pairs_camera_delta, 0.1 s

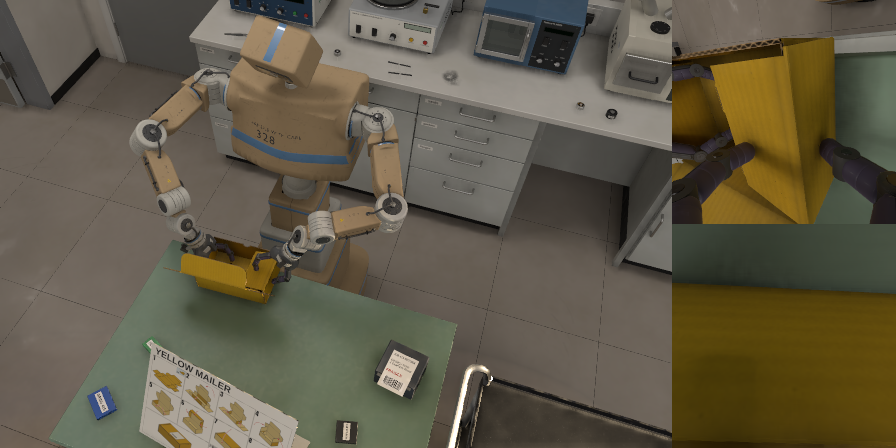R -352 146 1934, 45 64 63, 27 -77 58, 76, tips 0 -46 146, 0 46 146. L -218 153 1870, -58 48 66, 77 60 23, 51, tips 0 36 146, 0 -31 146. Base. Camera 2506, 1 -61 -79

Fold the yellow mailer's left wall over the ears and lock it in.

R: position x=+0 y=+5 z=+9 rotation rx=+0.0 ry=-0.2 rz=+0.4 grip=+4 thumb thumb_x=+0 thumb_y=-3 thumb_z=+1 index index_x=+0 index_y=+0 index_z=+2 | L: position x=-5 y=+1 z=+5 rotation rx=-2.1 ry=+5.0 rz=-5.8 grip=-1 thumb thumb_x=+0 thumb_y=-3 thumb_z=+0 index index_x=+0 index_y=-3 index_z=+1
